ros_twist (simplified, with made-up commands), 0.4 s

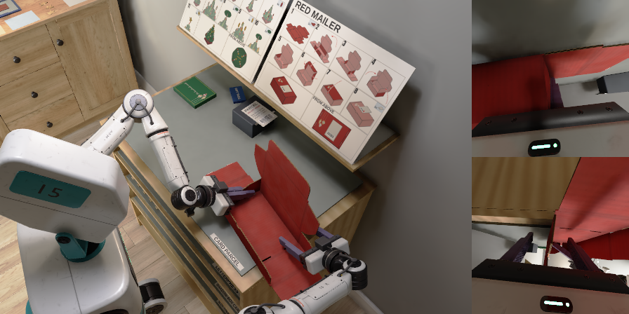R 621 -84 46, -7 85 -53, -100 -7 3, 90. L 567 124 33, 86 5 -51, -6 100 0, 2. Base. Camera 188 -565 1190, 27 57 -78, 90 -44 -1

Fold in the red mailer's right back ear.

right_twist: {linear: {x: -0.004, y: -0.018, z: 0.002}, angular: {x: 0.00, y: 0.00, z: 0.00}}
right_gripper: {position: 0.090}
left_twist: {linear: {x: 0.000, y: 0.000, z: 0.000}, angular: {x: 0.00, y: 0.00, z: 0.00}}
left_gripper: {position: 0.000}
cmd_vel: {linear: {x: 0.000, y: 0.000}, angular: {z: 0.000}}
